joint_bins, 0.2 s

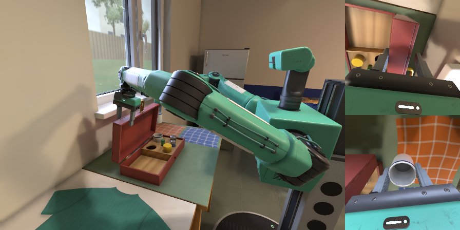R joints 116 27 -119 69 -65 79 -154, 741 -222 156, 10 2 -99, 15 -99 -1, 55. L joints 124 24 -116 70 -65 82 -51, 727 177 247, 19 0 -98, 98 -1 19, 56. Torso joints 459. Base. Camera 290 775 516, 31 -90 -31, -94 -33 2

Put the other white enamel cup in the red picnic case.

136 138 128 155 125 125 144 108 111 104 131 68 139 154 98 129 128 128 128 128
